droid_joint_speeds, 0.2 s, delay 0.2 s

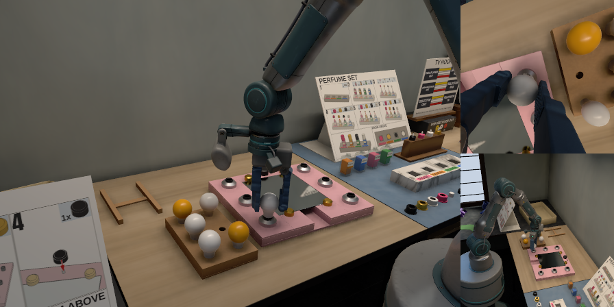R joints -25 27 121 1 32 53, 439 190 77, -1 1 -100, 50 87 0, 42. Torso joints 114. Base. Camera -196 572 514, 83 -40 -39, -42 -91 4

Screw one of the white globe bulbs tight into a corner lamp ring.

[0.10, -0.01, 0.03, 0.00, -0.03, 2.07, 0.62, 0.000, 0.000, 0.000, 0.00]
